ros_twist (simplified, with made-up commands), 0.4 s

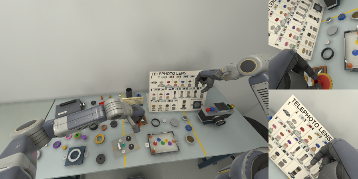R 482 -401 301, 0 0 -100, 99 17 0, 15, tips 15 26 124, 15 68 126, 6 43 74, -10 40 66, -21 39 59. L 409 -62 150, 0 1 -100, -55 83 0, 1, tips 15 -34 123, 16 -55 126, 7 -45 63, -10 -43 56, -22 -42 51. Base. Camera 115 -11 701, 70 -8 -71, -11 -99 0

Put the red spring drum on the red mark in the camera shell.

right_twist: {linear: {x: 0.000, y: 0.000, z: 0.000}, angular: {x: 0.00, y: 0.00, z: 0.00}}
right_gripper: {position: 0.015}
right_thumb: {thumb_x: 0.000, thumb_y: 0.000, thumb_z: 0.000}
right_index: {index_x: 0.000, index_y: 0.000, index_z: 0.000}
right_middle: {middle_x: 0.000, middle_y: 0.000, middle_z: 0.000}
right_ring: {ring_x: 0.000, ring_y: 0.000, ring_z: 0.000}
right_little: {little_x: 0.000, little_y: 0.000, little_z: 0.000}
left_twist: {linear: {x: -0.144, y: -0.167, z: -0.070}, angular: {x: 0.00, y: 0.00, z: -0.60}}
left_gripper: {position: 0.000}
left_thumb: {thumb_x: 0.000, thumb_y: 0.000, thumb_z: 0.000}
left_index: {index_x: 0.000, index_y: 0.000, index_z: 0.000}
left_middle: {middle_x: 0.000, middle_y: 0.000, middle_z: 0.000}
left_ring: {ring_x: 0.000, ring_y: 0.000, ring_z: 0.000}
left_little: {little_x: 0.000, little_y: 0.000, little_z: 0.000}
cmd_vel: {linear: {x: 0.000, y: 0.000}, angular: {z: 0.000}}
